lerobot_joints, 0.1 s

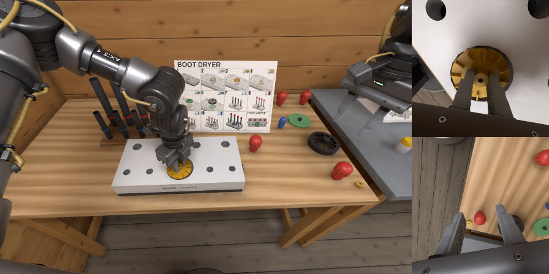R joints 142 32 -126 111 -71 38 -147, 470 -269 308, 0 0 -100, 78 63 0, 44. L joints 111 18 -121 118 -60 7 68, 450 147 86, 0 0 -100, 88 -47 0, 20. Torso joints 702. Base. Camera 129 11 578, 68 10 -73, 14 -99 0
{"right_j1.pos": 141.9, "right_j2.pos": 32.2, "right_j3.pos": -125.5, "right_j4.pos": 111.3, "right_j5.pos": -71.1, "right_j6.pos": 38.1, "right_j7.pos": -147.4, "right_grip.pos": 40, "left_j1.pos": 111.0, "left_j2.pos": 17.8, "left_j3.pos": -121.1, "left_j4.pos": 118.1, "left_j5.pos": -59.8, "left_j6.pos": 6.8, "left_j7.pos": 68.3, "left_grip.pos": 18, "t1.pos": 702.2, "forward.pos": 0.0, "left.pos": 0.0, "turn_left.pos": 0.0}

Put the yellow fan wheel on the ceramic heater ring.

{"right_j1.pos": 141.9, "right_j2.pos": 32.2, "right_j3.pos": -125.5, "right_j4.pos": 111.4, "right_j5.pos": -71.1, "right_j6.pos": 38.1, "right_j7.pos": -147.4, "right_grip.pos": 40, "left_j1.pos": 109.7, "left_j2.pos": 17.6, "left_j3.pos": -121.5, "left_j4.pos": 117.5, "left_j5.pos": -59.5, "left_j6.pos": 5.5, "left_j7.pos": 68.0, "left_grip.pos": 0, "t1.pos": 702.2, "forward.pos": 0.0, "left.pos": 0.0, "turn_left.pos": 0.0}
